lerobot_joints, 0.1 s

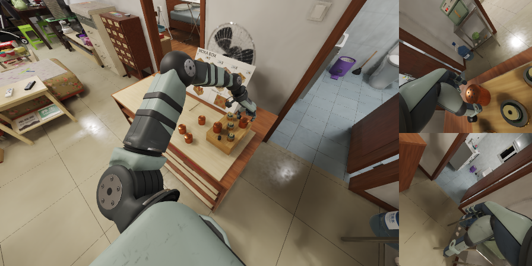R joints 157 1 -82 118 -66 -21 -30, 345 -460 288, 1 -1 -100, 100 -4 1, 81, tips 13 -10 103, 18 89 104, 3 90 105, -11 90 102. L joints 122 23 14 70 -17 -42 -66, 610 202 132, 0 0 -100, -44 90 0, 36, tips 13 -6 104, 13 -73 105, 5 -36 60, -8 -34 53. Torso joints 710. Base. Head 43 52. Camera 109 51 617, 45 42 -79, 68 -73 0
{"right_j1.pos": 156.9, "right_j2.pos": 0.9, "right_j3.pos": -81.9, "right_j4.pos": 118.3, "right_j5.pos": -66.5, "right_j6.pos": -20.8, "right_j7.pos": -30.1, "right_grip.pos": 100, "right_thumb_x.pos": 12.5, "right_thumb_y.pos": -10.4, "right_thumb_z.pos": 103.3, "right_index_x.pos": 17.7, "right_index_y.pos": 89.0, "right_index_z.pos": 104.3, "right_middle_x.pos": 3.3, "right_middle_y.pos": 89.6, "right_middle_z.pos": 105.3, "right_ring_x.pos": -10.5, "right_ring_y.pos": 89.9, "right_ring_z.pos": 102.2, "left_j1.pos": 122.1, "left_j2.pos": 23.2, "left_j3.pos": 13.9, "left_j4.pos": 70.4, "left_j5.pos": -16.8, "left_j6.pos": -42.2, "left_j7.pos": -66.0, "left_grip.pos": 44, "left_thumb_x.pos": 12.6, "left_thumb_y.pos": -6.3, "left_thumb_z.pos": 104.3, "left_index_x.pos": 12.5, "left_index_y.pos": -72.8, "left_index_z.pos": 105.3, "left_middle_x.pos": 5.5, "left_middle_y.pos": -36.4, "left_middle_z.pos": 60.0, "left_ring_x.pos": -8.4, "left_ring_y.pos": -33.9, "left_ring_z.pos": 53.2, "t1.pos": 710.4, "forward.pos": 0.0, "left.pos": 0.0, "turn_left.pos": 0.0, "pan.pos": 42.8, "tilt.pos": 51.9}

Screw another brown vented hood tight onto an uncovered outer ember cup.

{"right_j1.pos": 156.8, "right_j2.pos": 1.0, "right_j3.pos": -81.7, "right_j4.pos": 118.2, "right_j5.pos": -66.4, "right_j6.pos": -20.7, "right_j7.pos": -30.0, "right_grip.pos": 100, "right_thumb_x.pos": 12.5, "right_thumb_y.pos": -10.3, "right_thumb_z.pos": 103.3, "right_index_x.pos": 17.8, "right_index_y.pos": 89.0, "right_index_z.pos": 104.3, "right_middle_x.pos": 3.3, "right_middle_y.pos": 89.6, "right_middle_z.pos": 105.3, "right_ring_x.pos": -10.6, "right_ring_y.pos": 89.9, "right_ring_z.pos": 102.2, "left_j1.pos": 130.2, "left_j2.pos": 22.0, "left_j3.pos": 13.1, "left_j4.pos": 86.0, "left_j5.pos": -3.7, "left_j6.pos": -19.3, "left_j7.pos": -48.6, "left_grip.pos": 45, "left_thumb_x.pos": 12.7, "left_thumb_y.pos": -6.1, "left_thumb_z.pos": 104.3, "left_index_x.pos": 12.6, "left_index_y.pos": -73.4, "left_index_z.pos": 105.3, "left_middle_x.pos": 5.5, "left_middle_y.pos": -36.7, "left_middle_z.pos": 61.4, "left_ring_x.pos": -8.3, "left_ring_y.pos": -33.4, "left_ring_z.pos": 54.7, "t1.pos": 710.3, "forward.pos": 0.0, "left.pos": 0.0, "turn_left.pos": 0.0, "pan.pos": 42.8, "tilt.pos": 51.9}
